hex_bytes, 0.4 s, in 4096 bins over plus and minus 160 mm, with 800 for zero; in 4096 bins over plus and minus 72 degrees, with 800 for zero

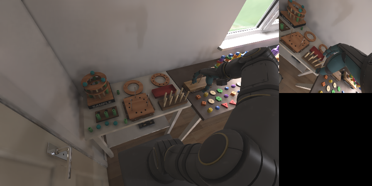R 273 375 361, -4 100 -2, -36 0 93, 49, tips 13 8 105, 20 68 106, 5 71 105. Base. Camera 744, 0 76 64, 100 0 0

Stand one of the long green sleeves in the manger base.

B7C9FDA6680985C7CC8DC7FF8198008007F98018007D8802800800800
